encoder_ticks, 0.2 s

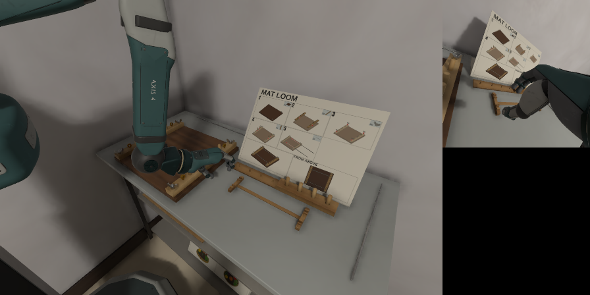R joints 18 67 127 -77 13, 509 -123 106, 45 -1 -89, 80 -45 40, 46, tips 15 13 124, 23 75 126, 7 74 125. Torso joints 797. Base. Camera 194 -486 526, 55 61 -57, 73 -69 -4
2254,2814,3498,1177,2194,46,15,13,124,23,75,126,7,74,125,797,0,0,2048

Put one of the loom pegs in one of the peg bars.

2280,2841,3412,1171,2162,32,15,23,124,23,70,126,7,69,125,797,0,0,2048
